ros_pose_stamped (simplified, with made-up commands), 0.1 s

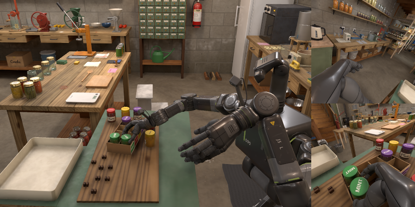R 532 -439 96, 64 8 -76, 13 -99 0, 63, tips 15 8 124, 24 86 126, 6 85 125, -10 40 65, -21 39 58. L 482 171 446, 57 -57 -59, -73 -68 -5, 96, tips 15 12 123, 21 -106 124, 4 -106 125, -13 -107 122, -28 -104 102. Base. Camera 789 739 871, -30 -85 -43, -94 33 0
right_pose: {position: {x: 0.5322, y: -0.4386, z: 0.0956}, orientation: {x: -0.936, y: -0.060, z: -0.345, w: 0.020}}
right_gripper: {position: 0.0626}
right_thumb: {thumb_x: 0.0145, thumb_y: 0.0079, thumb_z: 0.1245}
right_index: {index_x: 0.0236, index_y: 0.0855, index_z: 0.1256}
right_middle: {middle_x: 0.0062, middle_y: 0.0854, middle_z: 0.1255}
right_ring: {ring_x: -0.0096, ring_y: 0.0402, ring_z: 0.0648}
right_little: {little_x: -0.0214, little_y: 0.0393, little_z: 0.0575}
left_pose: {position: {x: 0.4823, y: 0.1714, z: 0.4459}, orientation: {x: 0.813, y: -0.365, z: 0.424, w: 0.159}}
left_gripper: {position: 0.0960}
left_thumb: {thumb_x: 0.0150, thumb_y: 0.0120, thumb_z: 0.1231}
left_index: {index_x: 0.0211, index_y: -0.1056, index_z: 0.1242}
left_middle: {middle_x: 0.0040, middle_y: -0.1062, middle_z: 0.1253}
left_ring: {ring_x: -0.0126, ring_y: -0.1069, ring_z: 0.1215}
left_little: {little_x: -0.0282, little_y: -0.1044, little_z: 0.1022}
base: {forward: 0.0000, left: 0.0000, turn_left: 0.000}

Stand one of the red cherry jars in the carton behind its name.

right_pose: {position: {x: 0.5323, y: -0.4386, z: 0.1002}, orientation: {x: -0.936, y: -0.060, z: -0.345, w: 0.020}}
right_gripper: {position: 0.0662}
right_thumb: {thumb_x: 0.0145, thumb_y: 0.0049, thumb_z: 0.1245}
right_index: {index_x: 0.0236, index_y: 0.0885, index_z: 0.1256}
right_middle: {middle_x: 0.0062, middle_y: 0.0884, middle_z: 0.1255}
right_ring: {ring_x: -0.0095, ring_y: 0.0400, ring_z: 0.0658}
right_little: {little_x: -0.0212, little_y: 0.0393, little_z: 0.0584}
left_pose: {position: {x: 0.4823, y: 0.1714, z: 0.4459}, orientation: {x: 0.813, y: -0.365, z: 0.425, w: 0.159}}
base: {forward: -0.0001, left: -0.0001, turn_left: 0.000}
